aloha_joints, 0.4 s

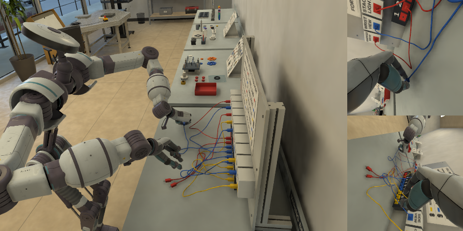R joints 101 77 -81 117 103 -36 -71, 687 -293 1078, 64 4 -77, 1 100 6, 9, tips 21 37 153, 23 79 155, 9 54 93. L joints 109 49 -115 120 28 -101 76, 636 316 889, -6 64 -77, -99 -16 -6, 0, tips 21 -44 154, 24 -74 155, 9 -55 79. Torso joints 482. Base. Camera 836 -1181 1830, -15 85 -50, 99 14 -6
[1.895, 0.858, -2.011, 2.095, 0.491, -1.755, 1.335, 0.00, 0.021, -0.044, 0.154, 0.024, -0.074, 0.155, 0.009, -0.055, 0.079, 1.765, 1.351, -1.414, 2.040, 1.793, -0.625, -1.244, 0.08, 0.021, 0.037, 0.153, 0.023, 0.079, 0.155, 0.009, 0.054, 0.093, 0.482, 0.000, 0.000, 0.000]

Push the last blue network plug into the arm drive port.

[1.932, 0.840, -2.034, 2.286, 0.431, -1.781, 1.279, 0.00, 0.024, -0.064, 0.146, 0.028, -0.053, 0.148, 0.009, -0.055, 0.079, 1.763, 1.350, -1.415, 2.039, 1.792, -0.624, -1.245, 0.08, 0.021, 0.037, 0.153, 0.023, 0.079, 0.155, 0.009, 0.055, 0.093, 0.482, 0.000, 0.000, 0.000]
